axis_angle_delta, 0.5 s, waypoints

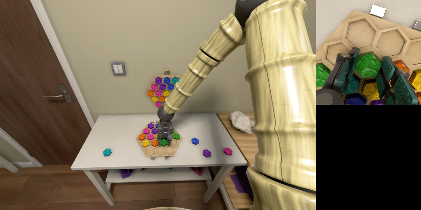R 582 -163 37, 0 0 -100, 19 98 1, 43. Base. Head -13 36. Camera 135 -20 661, 79 -18 -59, -22 -97 0

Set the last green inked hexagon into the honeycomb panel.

position: 0.0 0.0 -0.3; rotation: -0.09 -0.11 -0.99 0.5; gripper: 5.3
base: 0.0 0.0 0.0
